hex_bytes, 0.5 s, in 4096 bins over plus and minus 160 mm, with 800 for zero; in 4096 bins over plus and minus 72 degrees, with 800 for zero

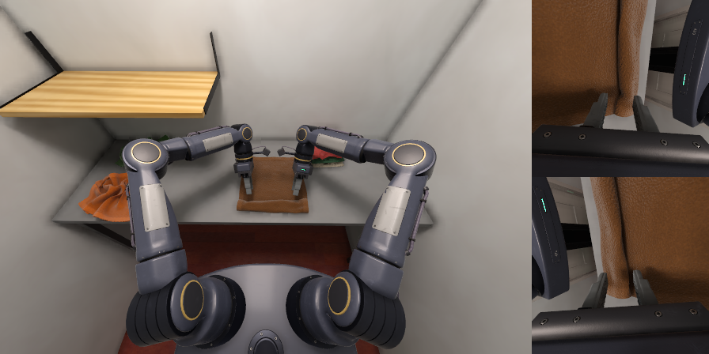R 120 604 402, -16 84 -52, 4 53 85, 37. L -67 604 407, 12 84 -53, -4 -53 -85, 37. Base. Head 0 52. Camera 1469, 0 79 61, 100 0 0

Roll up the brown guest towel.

80478D7E16978007C997A8098767DE9627FC82C986800800800800800
